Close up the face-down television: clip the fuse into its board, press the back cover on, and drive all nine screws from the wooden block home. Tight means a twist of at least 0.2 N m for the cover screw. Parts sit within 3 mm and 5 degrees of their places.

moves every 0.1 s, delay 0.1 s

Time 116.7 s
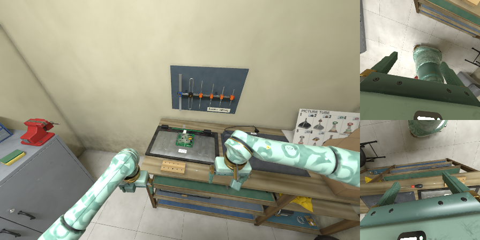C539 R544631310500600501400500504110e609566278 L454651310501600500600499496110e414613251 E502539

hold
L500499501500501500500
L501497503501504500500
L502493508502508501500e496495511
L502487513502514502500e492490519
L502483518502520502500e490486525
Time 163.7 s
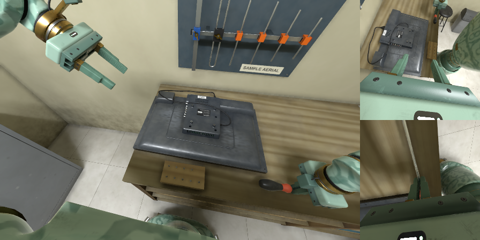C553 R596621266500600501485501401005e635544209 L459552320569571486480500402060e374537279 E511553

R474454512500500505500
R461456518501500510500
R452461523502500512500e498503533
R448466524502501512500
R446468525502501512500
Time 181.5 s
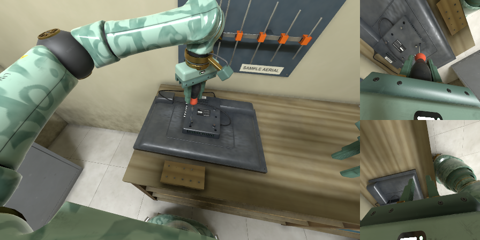C553 R592575270500600500480500402030e635535214 L511577326500600501404500472035e440537314 E511553

L500505499499561501500e506527498
L500505499500562501500e506525498
L499505499500562500500e503517498
L499505500499562500500e500511499
L499505500499562500500e500507499
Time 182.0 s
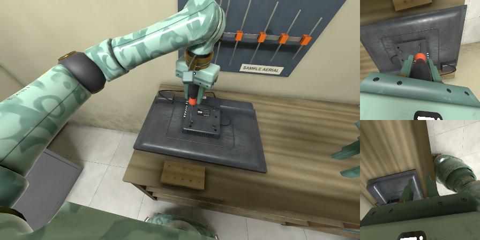C553 R592575270500600500480500402030e636535214 L511577326500600502430499572035e442545313 E511553

L500505500499557500500e500504500
L500505500499536500500e500502500
L500505499500515500500e500504500
hold
hold
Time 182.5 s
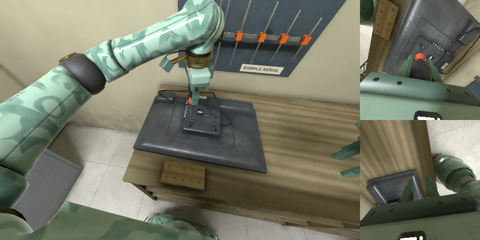C553 R592575270500600500480500402030e636535214 L511577326501600501488499599035e442545313 E511553

L499500500499501500500
L499496501499497500500
L500495501500477500500
L500496499500454500500
L500498499500442500500
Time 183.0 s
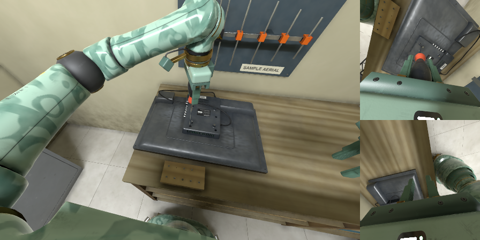C553 R592575270500600500480500402030e635535214 L511576326500600501467499594035e441540313 E511553

L499499499500441500500
L499499500501440500500
L499499499501440500500
L500499499500441500500
L500499499500440500500e500482498
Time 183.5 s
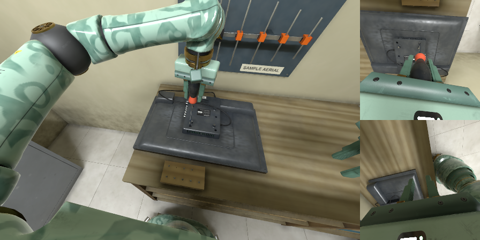C553 R592575270500600500480500402030e636535214 L510576326499600501401499516035e440528313 E511553

L500499499500440500500
L500499499500440500500
L500499499500440500500
L500499499500440500500
L500499500500440500500
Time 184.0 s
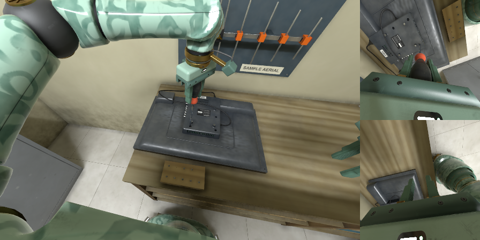C553 R592575270500600500480500402030e636535214 L511576326499600500440499420035e440518311 E511553

L500498500500440500500
L499498499501440500500
L500499499501440500500
L500499499500440500500
L500499499500440499500e508476490
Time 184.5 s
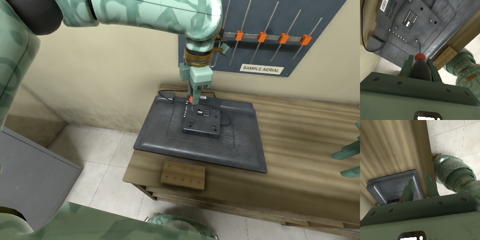C553 R592575270500600500480500402030e636535214 L511576326499600500543500410035e442507308 E511553

L500499499500440499500
L500499499500441500500e506486493
L500499500500440500500e502498499
L500500500500440500500e498502501
L499500499500440499500e498501501
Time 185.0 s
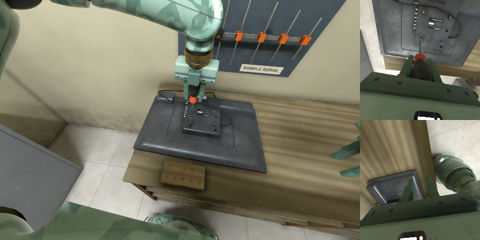C553 R592575270500600500480500402030e635535214 L511576326500600500600500496035e444501305 E511553

L499499499500440500500e499498499
L500499499500440500500e503493496
L500500500500444500500
L500500500500464500500
L500500499500487500500
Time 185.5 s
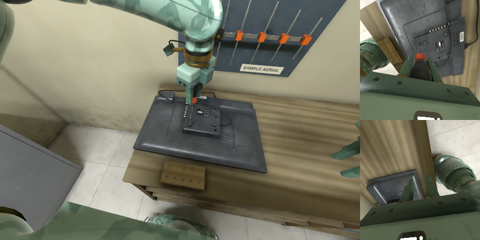C553 R592575270500600500480500402030e635535214 L511577326501600500555500584035e446497303 E511553

L500501499
L500502499
L500502499500500500500
hold
hold
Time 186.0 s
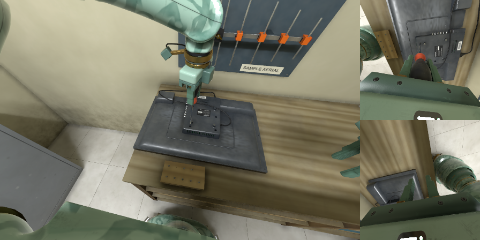C553 R592575270500600500480500402030e636535214 L511577326501600500551499586035e446497303 E511553

L499499500500500500500
L499497499
L499497500
L500499501501500500500
L500501501
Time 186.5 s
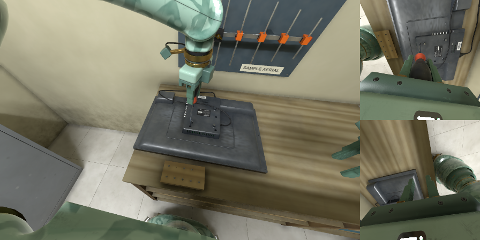C553 R592575270500600500480500402030e636535214 L511576326501600501551499586035e446497303 E511553

L500503500
hold
hold
L500499500
L500497500
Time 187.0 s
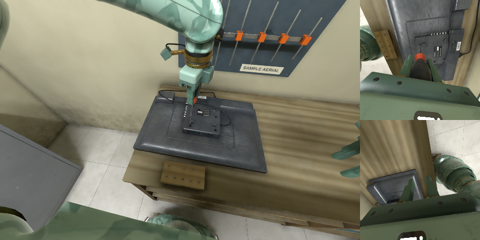C553 R592575270500600500480500402030e636535214 L511577326501600501551499586035e446497303 E511553

hold
L499498499
L499501499
L499503499
hold
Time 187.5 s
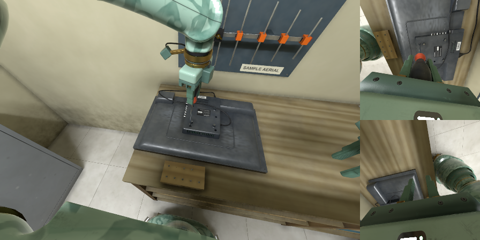C553 R592575270500600500480500402030e636535214 L511577326501600501551499586035e446497303 E511553

hold
L500499500
L500497500
hold
L499498499
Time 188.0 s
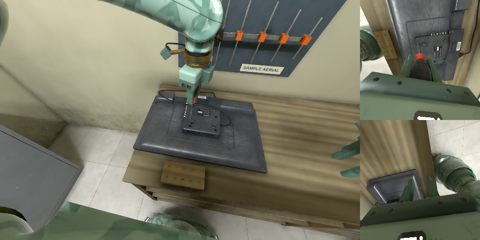C553 R592575270500600500480500402030e635535214 L511576326501600501551499586035e446497303 E511553

L499501499
L500503499
L500502499
hold
hold
L500502500
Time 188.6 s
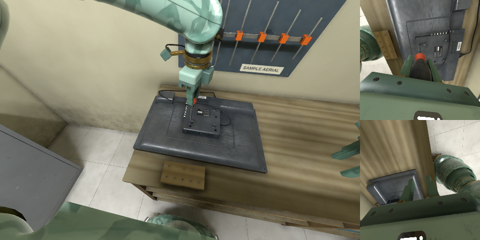C553 R592575270500600500480500402030e636535214 L511577326501600501551499586035e446497303 E511553

L500504500500504500500
L500504500500524500500
L500504500500546500500
L500504500500559500500
L500504500500561500500
